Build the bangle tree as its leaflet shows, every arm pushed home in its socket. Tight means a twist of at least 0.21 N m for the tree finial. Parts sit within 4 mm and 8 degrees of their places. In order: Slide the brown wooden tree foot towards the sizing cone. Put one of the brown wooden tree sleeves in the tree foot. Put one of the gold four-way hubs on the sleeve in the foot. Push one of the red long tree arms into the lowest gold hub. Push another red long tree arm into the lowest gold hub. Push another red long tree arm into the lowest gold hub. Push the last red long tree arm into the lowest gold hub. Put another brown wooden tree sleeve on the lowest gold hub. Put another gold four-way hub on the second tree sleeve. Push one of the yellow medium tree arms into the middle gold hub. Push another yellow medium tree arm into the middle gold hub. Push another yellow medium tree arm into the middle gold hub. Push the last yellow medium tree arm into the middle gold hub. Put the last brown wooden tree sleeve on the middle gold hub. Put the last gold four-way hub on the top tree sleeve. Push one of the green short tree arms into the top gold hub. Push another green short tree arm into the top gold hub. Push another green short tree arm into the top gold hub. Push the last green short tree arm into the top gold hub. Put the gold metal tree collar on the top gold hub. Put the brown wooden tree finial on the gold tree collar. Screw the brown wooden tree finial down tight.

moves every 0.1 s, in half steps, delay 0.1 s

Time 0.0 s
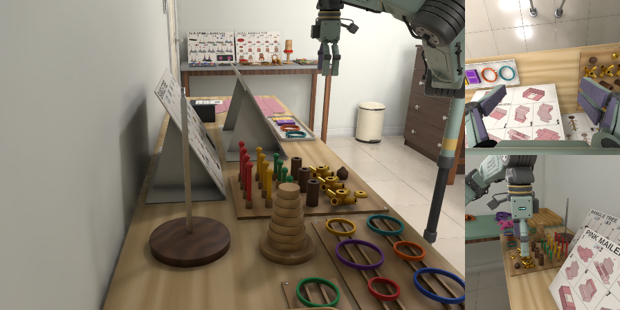C520 R569538537500600500499500400120e610500460

hold
R500494500
R500480500e500482500
R500466500e500466500
R500462500e500458500
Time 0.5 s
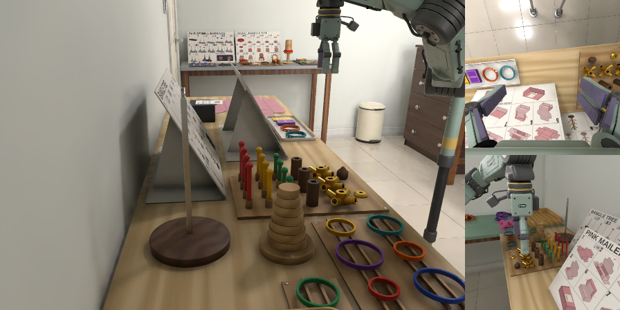C520 R569535537500600500499500400120e610499460

R500476500e500472500
R500488500
R500498500
hold
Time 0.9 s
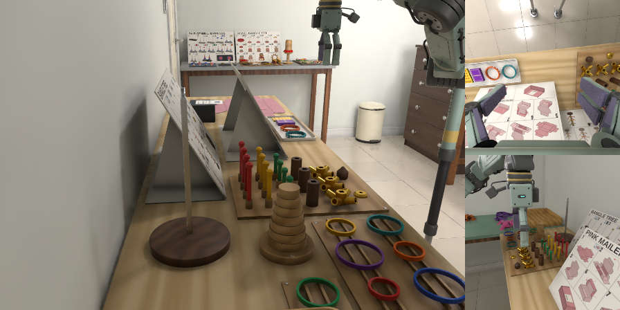C520 R569531537500600500499500400120e610493460

hold
hold
B502502504
B506507513
B512515525
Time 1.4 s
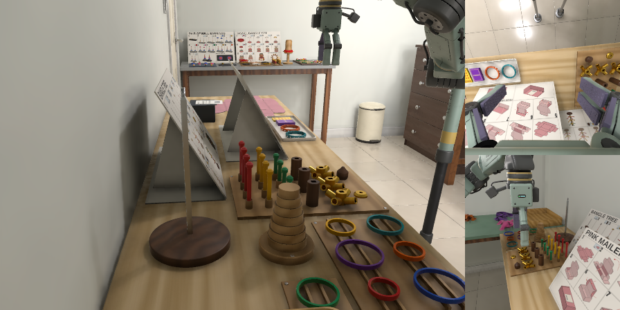C520 R569531536500600500500500400120e610493460

B517522538
B522529549
B526534558
B529539566
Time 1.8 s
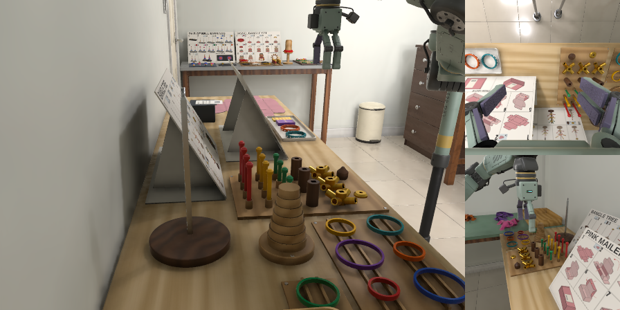C520 R561531510500600500511500401120e611493442

B531542571
B533544575
B534546578
B533545577
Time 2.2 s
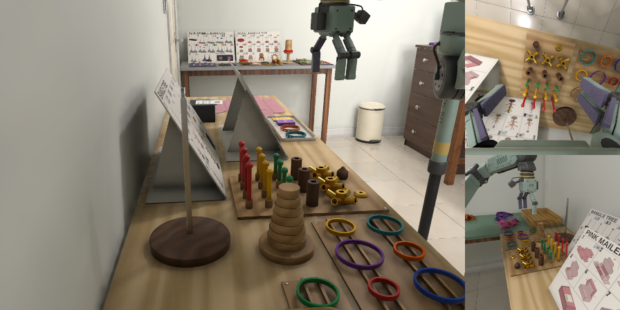C520 R555531462500600500531500405120e617493406

B532544575
B529540569
B527536562
B524532554
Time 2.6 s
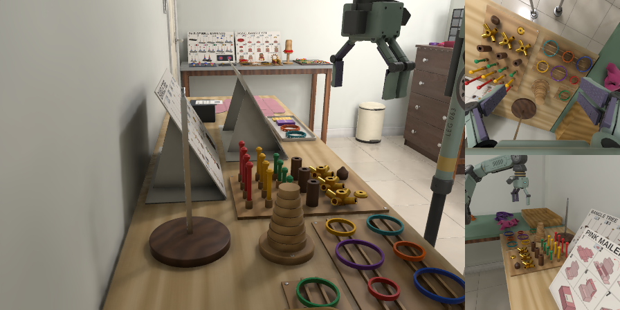C520 R558531417500600500548500412120e632493371

B520526544
B515519534
B510512522
hold
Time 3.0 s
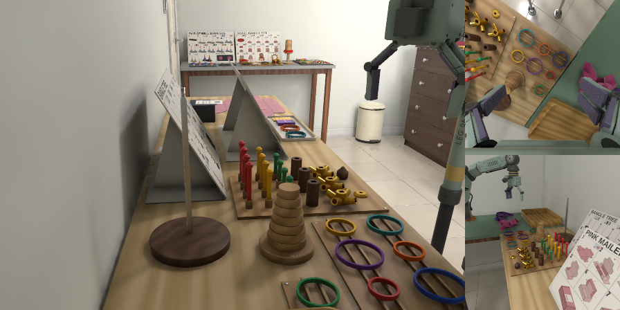C520 R567531385500600501560500420120e645493350

hold
hold
hold
hold
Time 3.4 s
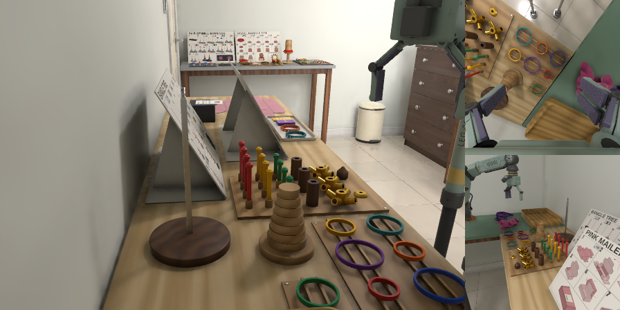C520 R567531384500600500561500421120e647493348

hold
hold
hold
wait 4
R486508502504496499460
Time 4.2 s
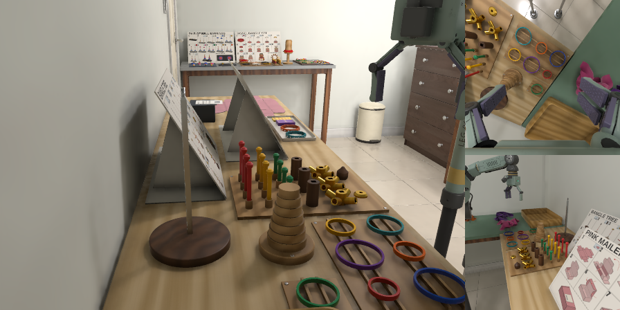C520 R567531383500600500561500421120e647493348

R470518506510490496460
R449530509516482494460
R434536511520476492460
R424542512523472492460
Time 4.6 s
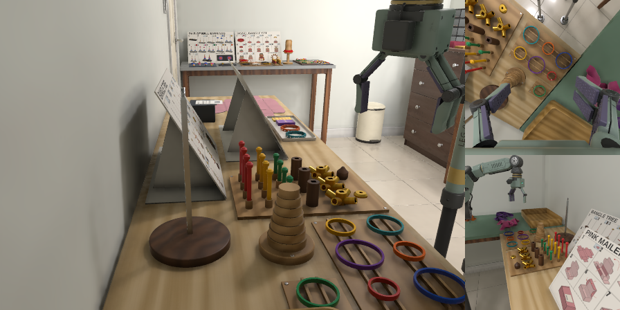C520 R559535385503600508568504427105e641494347

R420544514526472493460
R420546514526472493460
R420544514524472491460
R420544514526472493460
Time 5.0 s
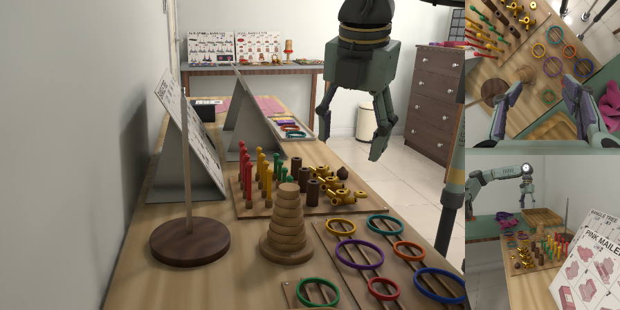C520 R545543387506597524580510441074e627500346

R419544515526472493464
R417546513526470493500e439542504
R417546513524470491500
R417544513526470493500
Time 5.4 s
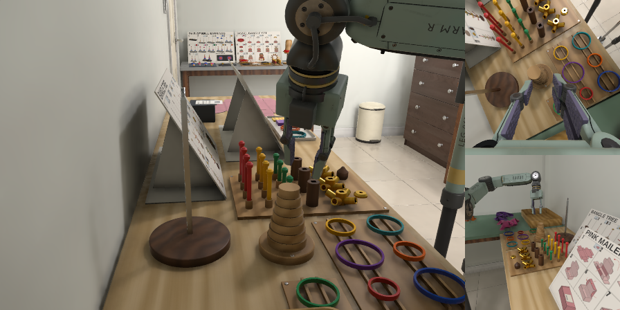C520 R527553390506589545592513462033e613509346

R417544513526470493500
R417544513526470493500
R419544512524472494500
R417544513526470493500
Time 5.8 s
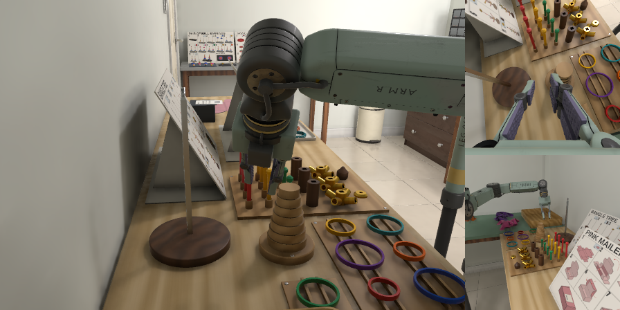C520 R512561393501581559598512481028e601519349

R419544512524470491500
R419544512524470491500
R417544513526470493500
R424544515524472494500
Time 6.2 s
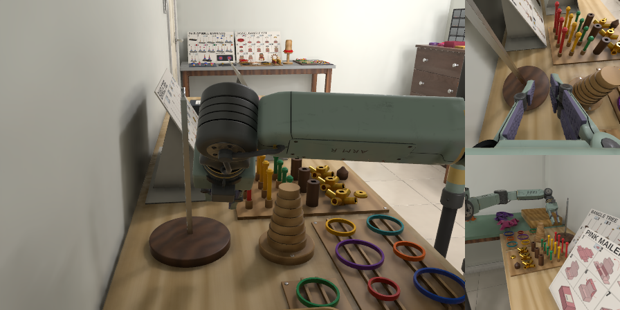C520 R494572396492568573600505506028e590530354

R431542517520476495500
R452532519513484496500
R474520519
R491508511501496501500
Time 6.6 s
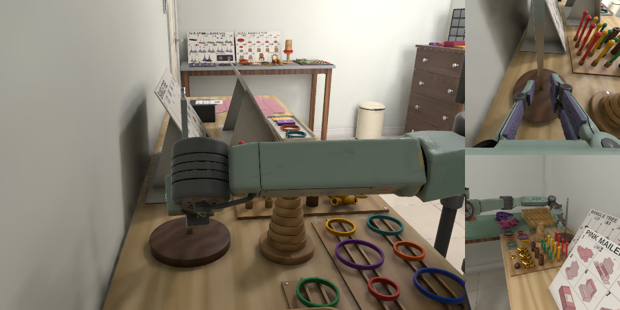C520 R482579400485559579598499519028e581540361

hold
hold
hold
R497508508
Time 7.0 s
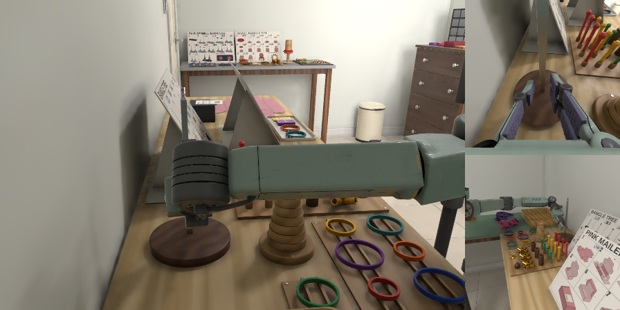C520 R481580400483559579598500521028e581541361

R496516520500498500500
R495524529
R493524531
R493520528
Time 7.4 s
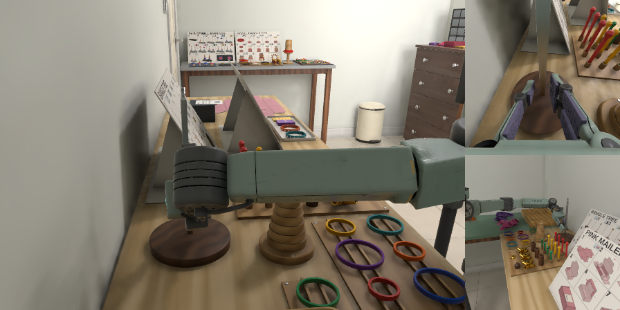C520 R480583404483559579598500521028e581542361

R496514520
R500508511
hold
hold
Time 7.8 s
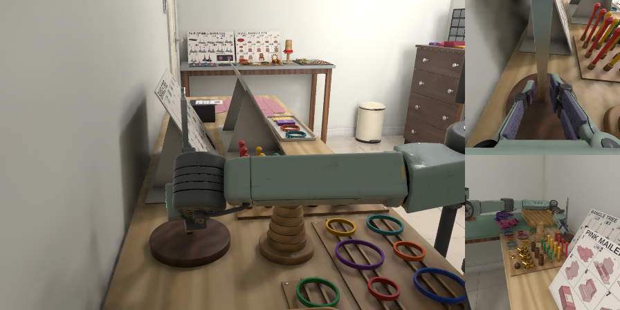C520 R480586408483559579598500521028e580544362

R499500499500500500472
hold
hold
hold
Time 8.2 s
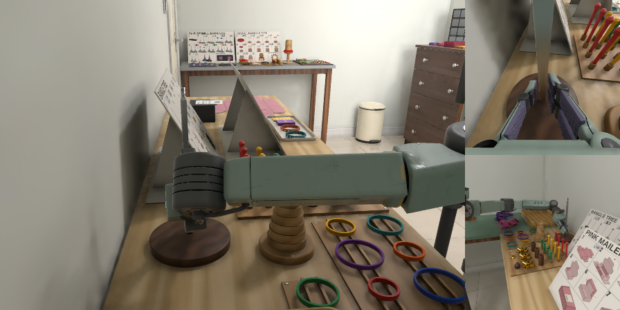C520 R479586408483559579598500521017e580544362

hold
hold
hold
hold
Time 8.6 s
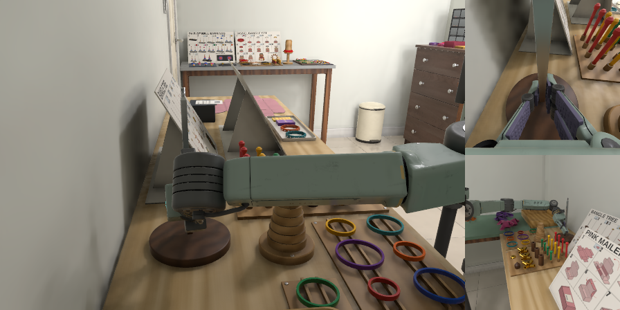C520 R480586408483559579598500521010e580544363

R513500496e512492486
R527498491500504503500
R542498486500508500500
R547498484500508500500
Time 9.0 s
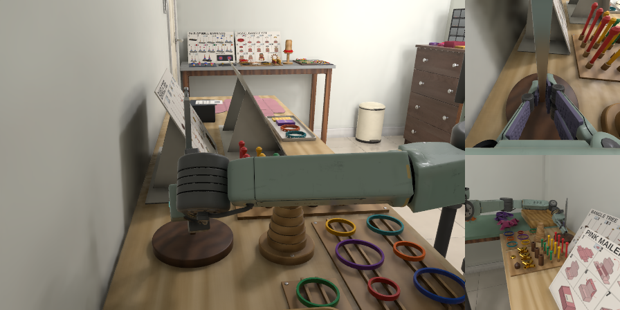C520 R481586408483559579598500521010e582543361

R545498483500508500500
R539498486500508500518
R526498490
hold
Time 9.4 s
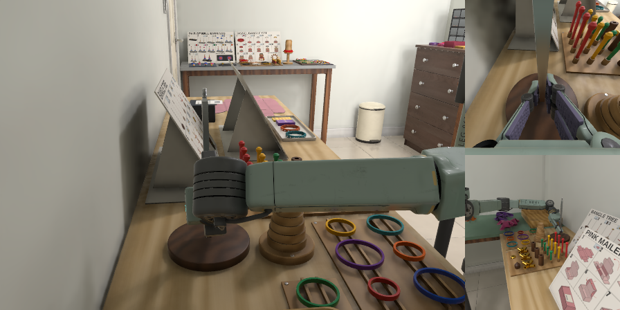C520 R489586405487558580599500516011e587543357

hold
hold
hold
hold
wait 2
